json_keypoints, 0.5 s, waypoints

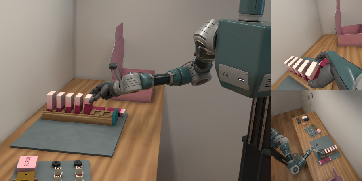R 344 -585 116, 72 -35 -60, -39 -92 7, 70, tips 15 4 125, 24 89 126, 7 89 125, -10 41 62, -21 38 57. Base. Camera 877 854 592, -44 -85 -28, -89 45 5
{"arm": {"points": [257.8, -542.7, 188.4, 361.9, -543.6, 113.5, 326.3, -626.2, 119.4], "thumb": [15.2, 3.7, 124.5], "index": [23.8, 88.9, 125.6], "middle": [6.8, 88.9, 125.5], "ring": [-10.3, 40.9, 61.9], "little": [-21.3, 38.4, 56.7]}, "base": [0.0, 0.0, 0.000]}

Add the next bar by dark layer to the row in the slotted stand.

{"arm": {"points": [225.2, -558.9, 209.6, 306.5, -543.1, 111.9, 316.1, -625.0, 147.9], "thumb": [14.6, 4.3, 124.5], "index": [23.8, 88.6, 125.6], "middle": [6.7, 89.1, 125.5], "ring": [-10.3, 41.0, 65.3], "little": [-21.1, 38.8, 59.0]}}
